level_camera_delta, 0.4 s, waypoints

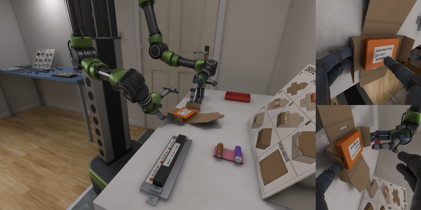R 58 265 646, 74 29 61, 18 -96 23, 100, tips 0 -60 145, 12 58 147, -12 58 147. L 183 299 754, -33 84 -44, -52 -55 -65, 54, tips 0 36 145, 12 -36 147, -12 -36 147. Base. Camera 355, -1 38 92, 100 2 0

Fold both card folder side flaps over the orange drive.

R511479537493507475499t500501500i500500500m500500500 L473482464511500483499t500500500i500500500m500500500 B500500500
